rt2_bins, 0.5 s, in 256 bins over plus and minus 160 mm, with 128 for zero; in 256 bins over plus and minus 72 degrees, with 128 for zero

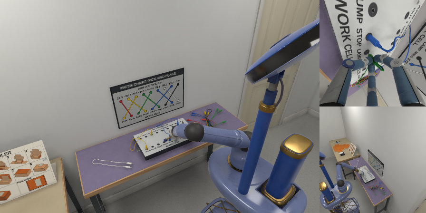R 556 101 85, 55 -38 -74, 61 -42 67, 6, tips 0 -9 144, 13 5 146, -11 3 146. Base. Camera -356 830 1157, 69 -45 -57, -58 -81 -6

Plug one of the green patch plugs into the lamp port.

0 128 128 125 128 128 128 255 128 128 128 128 128 128 128 128 128 128 128 128
